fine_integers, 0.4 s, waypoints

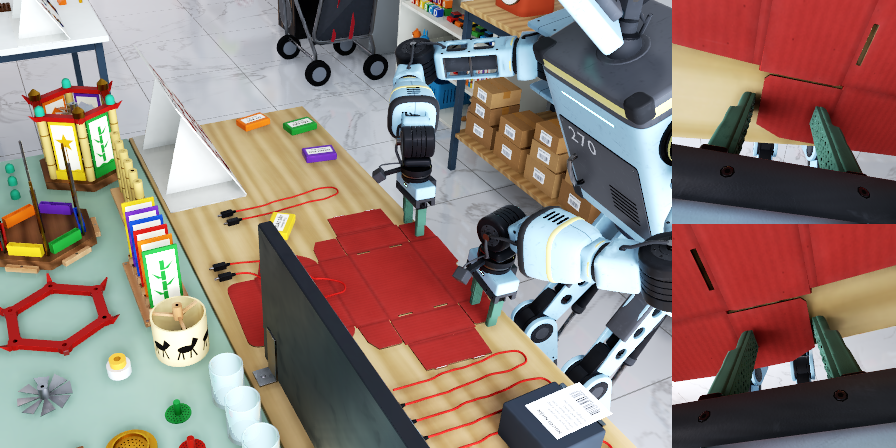R 449 -161 15, 0 8 -100, -2 -100 -8, 53. L 449 159 15, 0 -9 -100, 0 -100 9, 53. Base. Camera 1136 1113 987, -30 -77 -56, -94 35 1
44870,-16093,1493,-30609,354,-24,5283,44898,15858,1524,30533,69,42,5308,0,0,0

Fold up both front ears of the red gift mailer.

44872,-15592,1837,-30357,283,-43,5194,44922,15150,1864,30252,83,74,5162,-7,-4,-3
